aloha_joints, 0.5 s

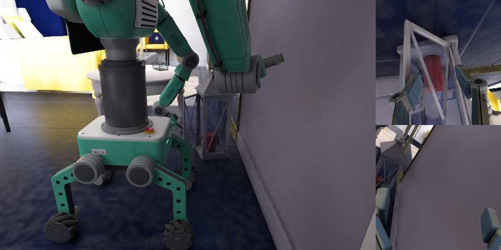R joints 110 55 26 120 66 -42 -19, 429 -178 651, 32 95 -7, 87 -26 42, 116. L joints 40 32 10 78 -21 76 9, 164 526 153, 63 20 -75, -31 95 0, 50. Torso joints 15. Base. Camera 301 -839 741, -7 93 -37, 100 8 1
[0.694, 0.560, 0.178, 1.362, -0.362, 1.325, 0.149, 0.43, 1.920, 0.957, 0.461, 2.100, 1.143, -0.737, -0.333, 1.00, 0.015, 0.000, 0.000, 0.000]

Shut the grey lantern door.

[0.816, 0.515, 0.230, 1.400, -0.233, 1.228, 0.084, 0.43, 1.920, 0.958, 0.461, 2.101, 1.143, -0.736, -0.334, 1.00, 0.015, 0.000, 0.000, 0.000]
